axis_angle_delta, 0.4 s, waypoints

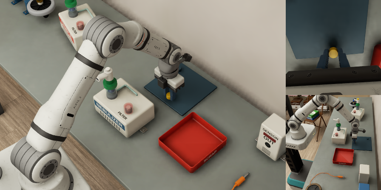R 629 119 856, 1 0 -100, 13 -99 0, 24. Base. Camera -69 -832 2229, 34 56 -76, 82 -57 -5

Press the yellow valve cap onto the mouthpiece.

position: -6.7 3.2 14.0; gripper: 0.0
